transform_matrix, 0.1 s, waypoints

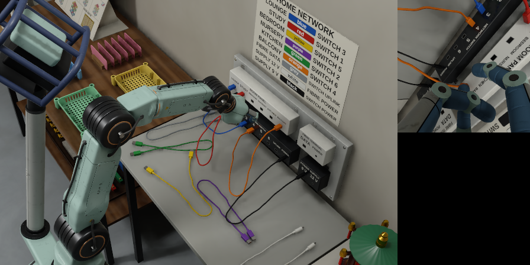R 582 59 267, 59 11 -80, 79 16 60, 31, tips 0 28 102, 19 10 147, -19 11 146. Base. Camera -269 -919 1465, 40 59 -70, 83 -56 1
matrix: -0.192 0.785 0.589 0.582 0.981 0.157 0.110 0.059 -0.006 0.599 -0.801 0.267; gripper: 0.031; thumb: 0.000 0.028 0.102; index: 0.019 0.010 0.147; middle: -0.019 0.011 0.146
base: 0.000 0.000 0.000

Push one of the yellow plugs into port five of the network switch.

matrix: -0.371 0.758 0.537 0.552 0.929 0.303 0.214 0.104 -0.001 0.578 -0.816 0.247; index: 0.019 0.010 0.146; middle: -0.019 0.010 0.146
